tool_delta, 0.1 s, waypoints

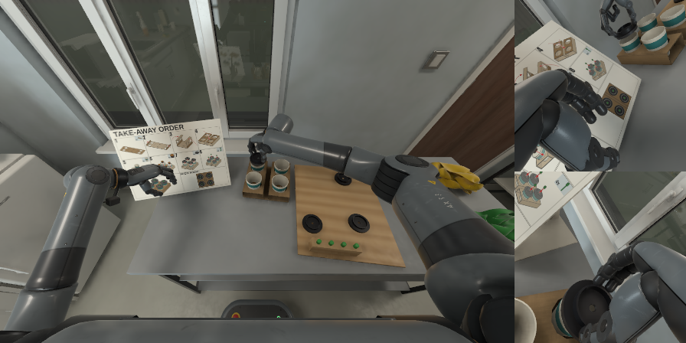R 3 529 562, 1 100 0, -61 1 80, 54, tips 15 11 124, 26 79 125, 6 83 125, -13 42 57. L -341 519 379, 21 97 13, -60 23 -77, 44, tips 17 -17 124, 26 -77 124, 6 -77 124, -15 -77 121. Base. Head 0 49. Camera 653, 0 75 66, 100 0 0

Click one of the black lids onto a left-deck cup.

R499504508500500500486t503526496i499489499m500486497r500499500 L500501500500500500501t500500500i500501500m500501500r500500500 B500500500 E496500
